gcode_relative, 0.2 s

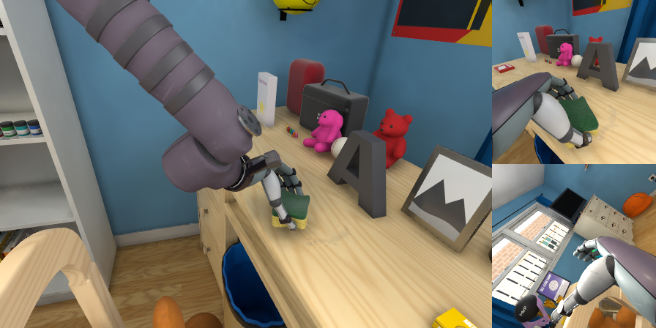R 540 28 995, 55 82 15, 83 -56 1, 114, tips 15 -24 137, 21 109 141, 4 109 141, -13 110 136, -28 111 118. L 573 633 811, 52 28 -81, 27 -95 -16, 71, tips 16 4 140, 21 -81 141, 4 -83 141, -12 -88 136, -28 -77 121. Camera 702 208 1146, -43 76 -49, 86 50 2

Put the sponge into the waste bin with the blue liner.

T2 G91 G1 X-49.0 Y-1.6 Z0.1 A0.2 B-1.0 C-1.1 S55.9
